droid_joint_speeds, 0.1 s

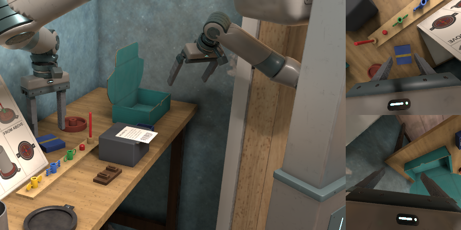R joints 5 12 -37 124 -14 -98 47, 505 -133 150, 55 -12 -83, 21 98 0, 128. L joints 46 49 -74 88 62 -71 46, 561 363 57, 0 0 -100, -11 99 0, 78. Torso joints 931. Base. Camera -508 824 575, 69 -61 -37, -64 -76 6

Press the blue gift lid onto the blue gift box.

[0.00, 0.00, 0.00, 0.00, 0.00, 0.00, 0.00, 0.00, -0.06, -0.07, -0.02, -0.15, -0.04, 0.10, -0.05, 0.39, -0.001, 0.000, 0.000, 0.00]
